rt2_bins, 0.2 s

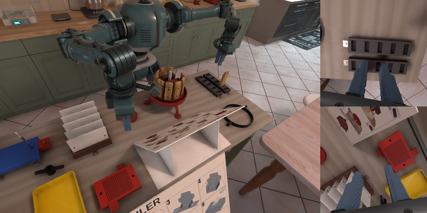R 550 -429 286, 0 0 -100, 89 -45 0, 36. L 418 252 210, -1 -2 -100, -96 28 1, 20. Base. Camera 845 -563 677, -52 47 -71, 62 78 6

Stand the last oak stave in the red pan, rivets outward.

0 128 128 128 128 128 128 171 142 162 121 128 127 143 209 128 128 128
